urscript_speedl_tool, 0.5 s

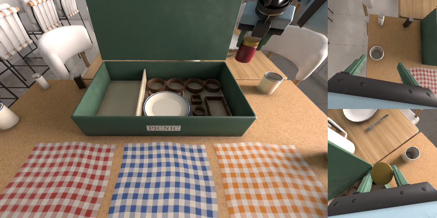R 286 196 468, 19 88 44, 91 1 -41, 52. L -533 208 244, 10 88 46, 98 -2 -18, 88. Base. Head 0 48. Camera 391, 0 74 67, 100 0 0

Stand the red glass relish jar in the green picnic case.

speedl(in_tool([-0.035, -0.072, -0.017, -0.29, 0.00, 0.54]), a=5) # right
rq_move(157) # right
speedl(in_tool([0.000, 0.000, 0.000, 0.00, 0.00, 0.00]), a=5) # left
rq_move(50) # left
set_base([0.000, 0.000, 0.000])
set_head([0.00, 0.00])
